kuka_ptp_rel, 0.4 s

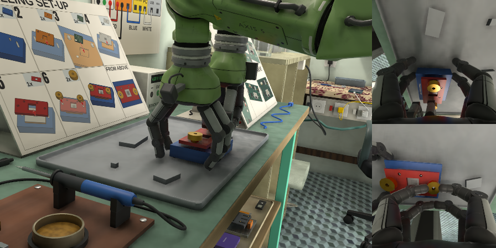R joints -23 -16 50 64 139 120 -112, 435 -47 43, 0 0 -100, 8 -100 0, 16, tips 18 -16 130, 18 16 130, -18 6 129, -18 -6 129. L joints -15 -3 22 81 146 121 -25, 454 61 26, -1 -14 -99, 100 -1 0, 72, tips 18 44 147, 18 -44 147, -18 -46 146, -18 46 146. Torso joints 808. Base. Camera 231 619 222, 37 -90 -24, -91 -40 8

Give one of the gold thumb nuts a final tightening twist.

R: PTP_REL {A1 -1.01, A2 3.04, A3 -4.21, A4 1.95, A5 -0.77, A6 1.43, A7 30.21}
R: GRIP(1.3)
R: SET_thumb({thumb_x 0.0, thumb_y 1.1, thumb_z -0.2})
R: SET_index({index_x 0.0, index_y -1.2, index_z -0.7})
R: SET_middle({middle_x 0.0, middle_y -1.1, middle_z -0.3})
R: SET_ring({ring_x 0.0, ring_y 1.1, ring_z -0.3})
L: GRIP(72.1)
L: SET_middle({middle_x 0.0, middle_y 1.4, middle_z 0.1})
L: SET_ring({ring_x 0.0, ring_y -1.9, ring_z -0.3})
